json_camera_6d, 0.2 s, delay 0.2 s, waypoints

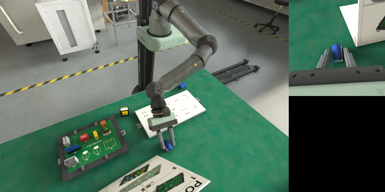R 96 197 574, 23 97 2, -94 23 -26, 35. Camera 578, 2 -65 -76
{"arm": {"position": [0.096, 0.197, 0.574], "rotation": [0.254, -0.043, -0.966, -0.939, 0.230, -0.257], "gripper": 0.035}}

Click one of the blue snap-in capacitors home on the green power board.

{"arm": {"position": [0.095, 0.198, 0.575], "rotation": [0.254, -0.042, -0.966, -0.939, 0.229, -0.257], "gripper": 0.000}}
